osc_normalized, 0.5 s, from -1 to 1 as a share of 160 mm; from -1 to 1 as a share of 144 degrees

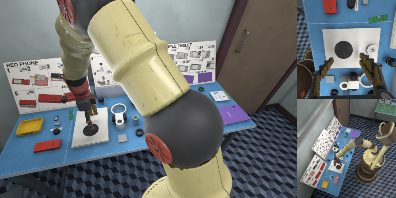R 498 363 78, 1 0 -100, 99 12 1, 93. Base. Camera -13 137 695, 72 -9 -69, -11 -99 1

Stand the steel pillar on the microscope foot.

[0.406, -0.627, 0.357, -0.002, 0.002, 0.333, 0.31, 0.000, 0.000, 0.000]
